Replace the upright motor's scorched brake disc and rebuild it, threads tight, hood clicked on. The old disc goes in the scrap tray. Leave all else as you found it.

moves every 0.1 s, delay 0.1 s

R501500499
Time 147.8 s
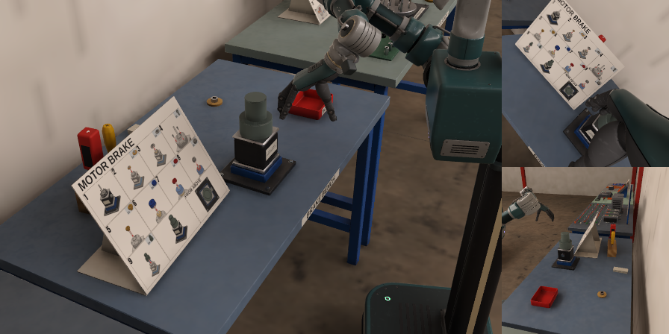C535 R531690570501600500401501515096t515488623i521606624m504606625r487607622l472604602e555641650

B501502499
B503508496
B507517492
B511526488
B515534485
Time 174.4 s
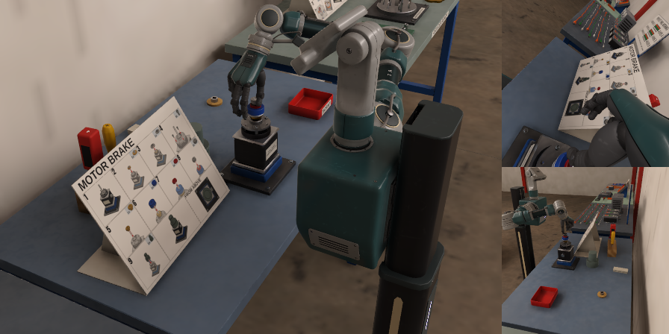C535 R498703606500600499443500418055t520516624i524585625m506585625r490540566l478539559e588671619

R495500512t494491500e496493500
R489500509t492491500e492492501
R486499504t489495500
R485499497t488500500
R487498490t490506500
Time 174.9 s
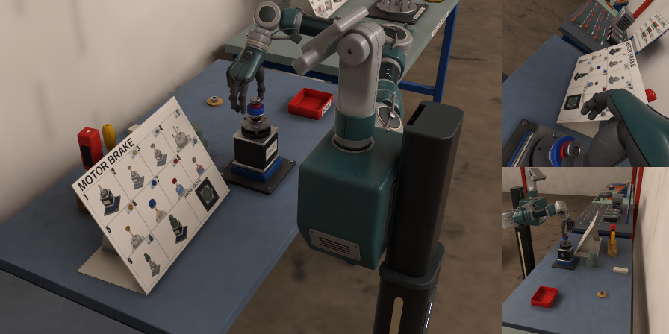C535 R496703612500600499443500418070t519500624i524585625m506585625r490540566l478539559e585669620

R494498485t496508500
R501498484t501508500
R507499487t504507501
R511500490t507505501
R514500496t510501501
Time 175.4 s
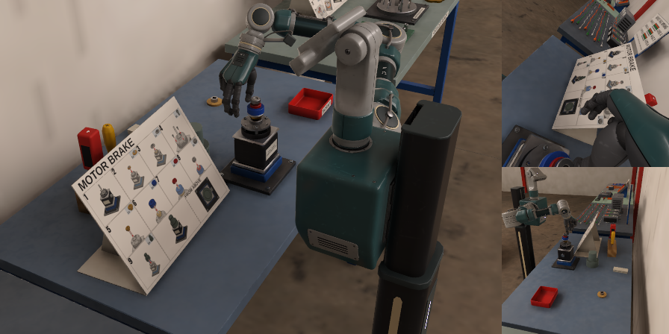C535 R493703606500600500444500417060t505510623i524585625m506585625r490540566l478539559e583668620

R515501501t512498501
R512501507t511493501
R507501512t508489501
R501500514t503487500
R495500512t498487500
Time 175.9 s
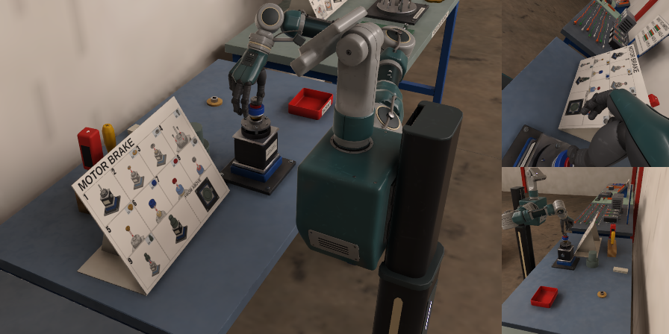C535 R498702607500600500444500417054t521516624i524585625m506585625r490540566l478539559e588671619

R490499507t495492499
R487499502t493497500
R487499496t492502500
R489498491t492506500
R493498486t493510500
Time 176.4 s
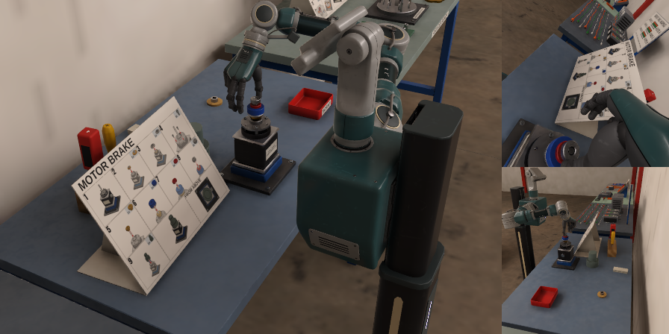C535 R494703611500600499443500418073t519497624i524585625m506585625r490540566l478539559e584669620

R498499482t498512500
R505499484t504512501
R512499489t508510501
R515500496t509505501
R515500501t510500501
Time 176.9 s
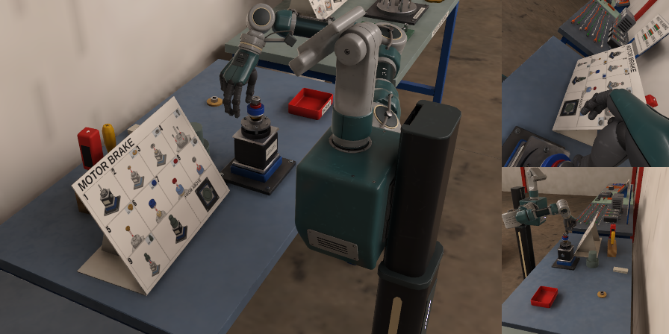C535 R493702605500600500444500417057t507513624i524585625m506585625r490540566l478539559e584669620

R512500507t508495501
R508501511t505491501
R501501513t502488500e499498500
R495501512t497487500e494495501
R490500508t494488500e492492501
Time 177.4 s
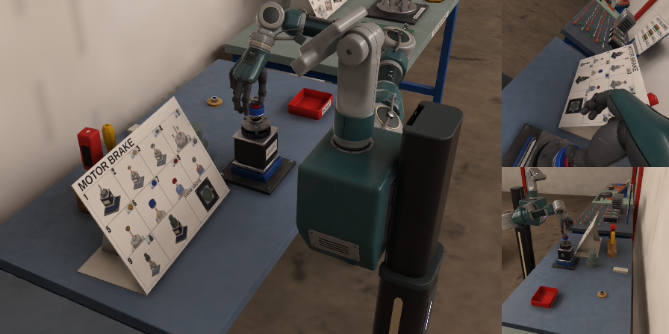C535 R499702609500600499443500418055t523516624i524585625m506585625r490540566l478539559e588671619

R487499504t490491500e489494502
R486499497t488497500e489495502
R488499491t488504500
R493498486t491509500
R498498483t496512500
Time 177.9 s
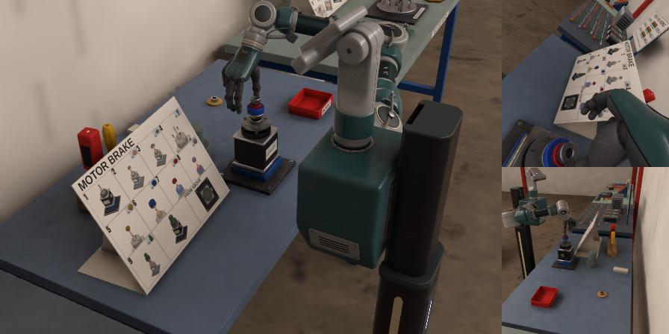C535 R493702611500600500443500418074t514497624i524585625m506585625r490540566l478539559e583668620

R505499485t502512500
R511499489t507510501
R515500496t509506501
R516500501t511501501
R513501507t511496501
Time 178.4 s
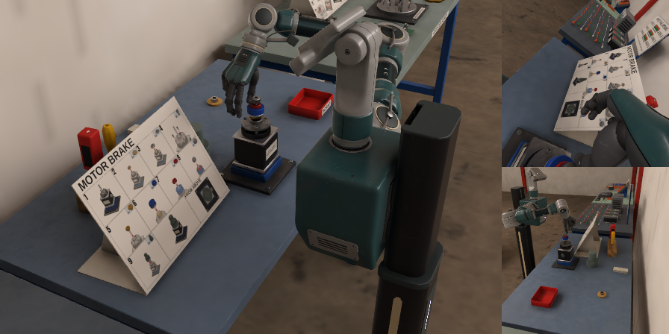C535 R495702605500600500444500417055t507516623i524585625m506585625r490540566l478539559e585669620

R508501511t508491501
R501501513t504487501
R495501513t499485501
R490501509t494485500
R487500503t493492500
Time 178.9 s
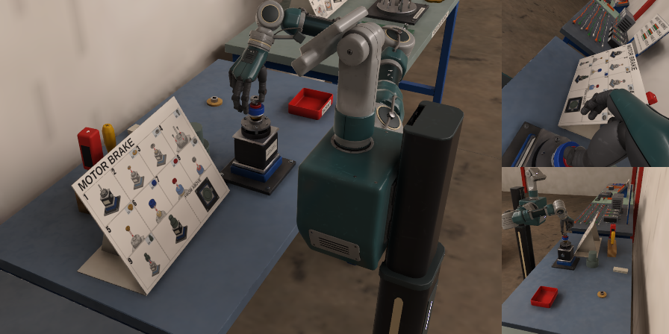C535 R498702610500600500443500418060t523510624i524585625m506585625r490540566l478539559e587670619

R487499495t493498500
R490499490t495503500
R496499486t498506500
R501499485t502508501
R507500486t506508501
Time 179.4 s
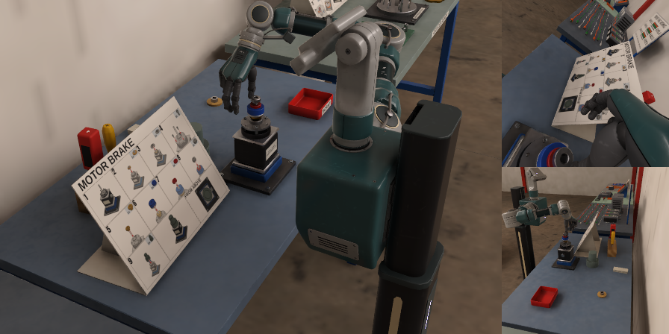C535 R492702609500600500444500417069t509501623i524585625m506585625r490540566l478539559e582668620

R512500490t508506501
R515500495t510501501
R516500501t507496500
R514501508t504494500
R512501512t500494500
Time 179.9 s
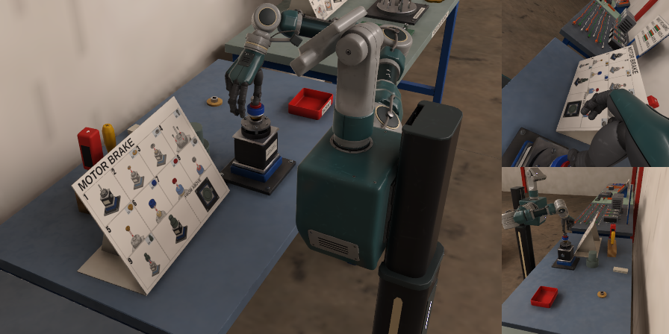C535 R497702605500600500444500417057t518513625i524585625m506585625r490540566l478539559e587671620

R508500514t498495500
R505499513t497498500
R501499510t497500500e498496500
R497500507
R497499503
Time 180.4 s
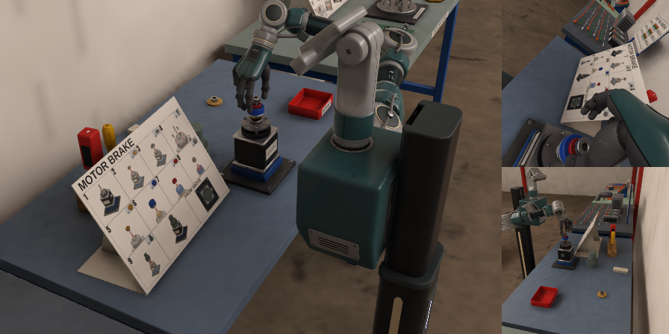C535 R501702612500600499443499418063t517507624i524585625m506585625r490540566l478539559e589672619

Rt499501500
hold
hold
R501499501t500505500i500495500m500494500
R502499503t500511500i500489500m500489500
R502499504t500511500i500488500m500488500
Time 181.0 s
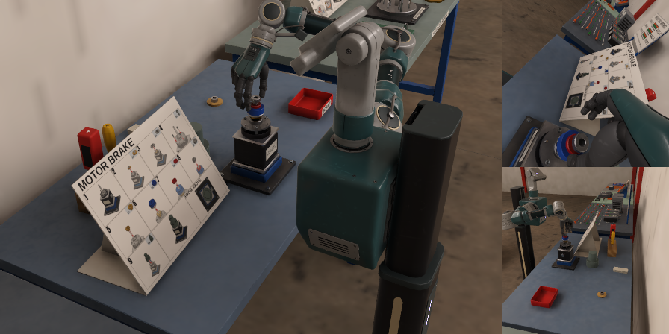C535 R500702614500600500443500418060t515509625i524584626m506584625r490540566l478539559e588671619

R503499504t500502500i500499500m500499500
R503499504t501514498i499493499m500494499r500500498l501500499
R502499504t500503500i500497500m500497500r500501500l501500500
Rt499500500i500499500m500499500r500500501
Rt500511498i499493499m500493499r500500499l500500499
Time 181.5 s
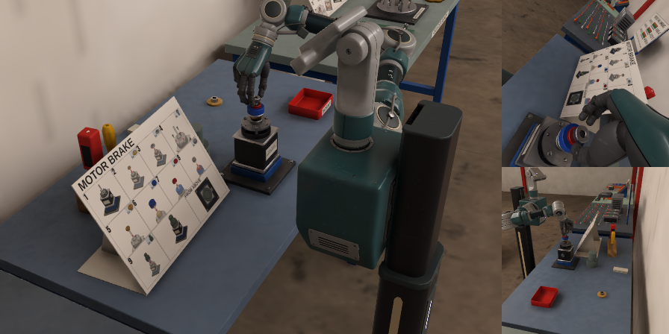C535 R501702617500600499443500418032t516524624i524572625m506572625r490540565l479539559e588671619

Rt500499500i500499500m500499500r500500501l500500501
hold
Ri501503501m500503501r500500501
Rt500501500i500498500m500498500
Rt500504500i500495500m500495500
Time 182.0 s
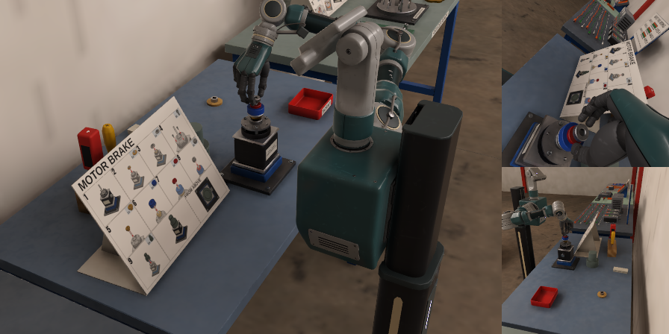C535 R501702617500600500443500418033t515522624i524571625m506571625r490540566l479539560e588671619

Rt500505500i500494500
Rt500504500i500495500m500495500
Rt500504500i500494500m500495500
Ri500494500m500495500
Rt500499500i500499500m500498500
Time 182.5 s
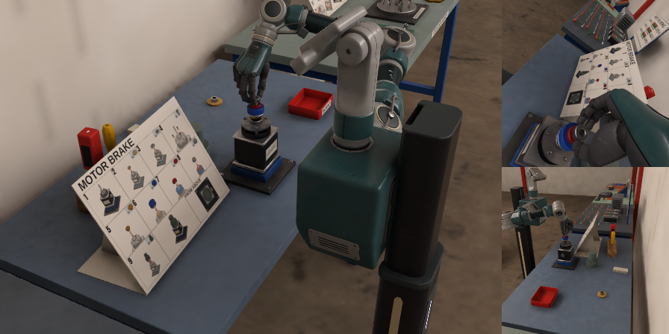C535 R501702617500600500443500418022t515527624i524564626m506564625r490540566l479539560e588671619

Rt500506499i499497499m500498499r500500499l500500499
Rt501513496i499494497m500495497r500500497l500500497
Rt502518495i498491497m500493497
Rr500500497l501500497
Rt501514497r500500497l501501498
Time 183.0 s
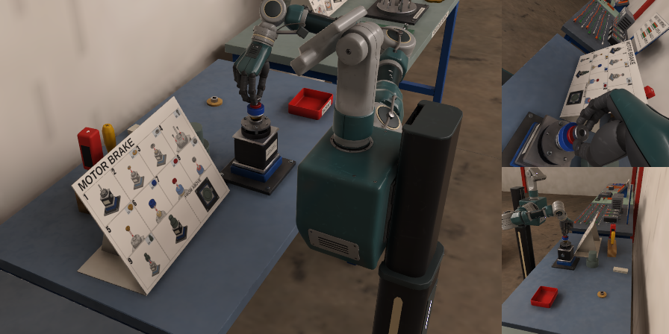C535 R501702617500600500443500418019t515529624i524563625m506563625r490540564l479540557e588671619

Rt501511497i499492498m500495498r500500497l501501498
Rr500500497l500500498
Rr500500497l500500498
R501499499l500500498
R501497499500496500500r500501497l500501498
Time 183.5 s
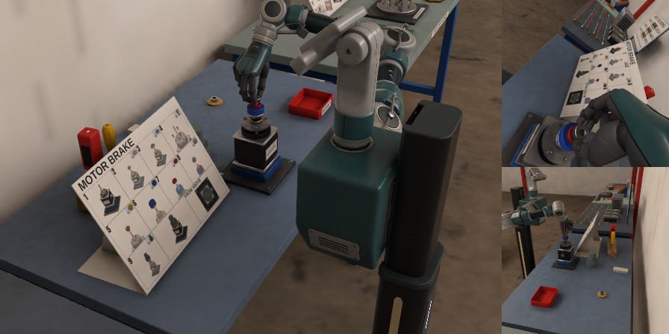C535 R501702617500600500443500418019t515529624i524563626m507563625r490540560l479540554e588671619

R501496499500492500500
R500495499501490500500
R500495498501491500500r499501499l500501499
R501496498500495500500
R501498499500498500500
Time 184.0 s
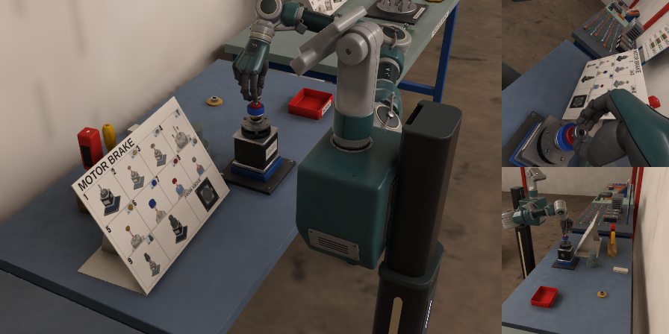C535 R501700617500600500454500411019t515529624i524563626m507563625r490541557l478541552e585669620

Rr500502499
hold
hold
R501494499
R501488499
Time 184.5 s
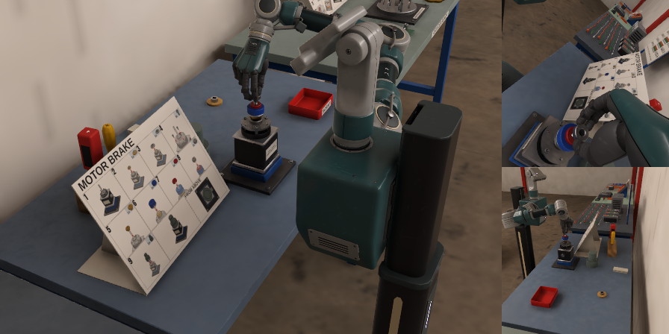C535 R501700617500600500456500410019t515529624i524563626m507563625r490543556l478542551e585669620

R500484501500502500500t501512497m499494498
R500485504500504500500t501511497m499495498
R499492514500508500500
R498502524500513500500
R498515531500517500500
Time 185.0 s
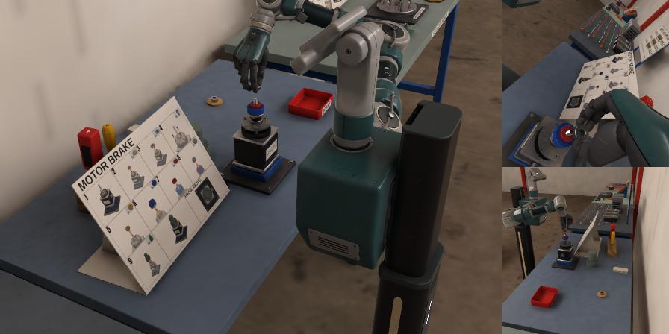C535 R501694620500600500450500413019t515529624i524563626m506563625r490543556l478542551e584668620

R498525534500519500500e507506499
R498534535501519500500t501512497
R498540534501518500500t501514496i498491497m500494498
R498545533500518500500t501516496m500493498
R497545533500518501500t502516495i498490496
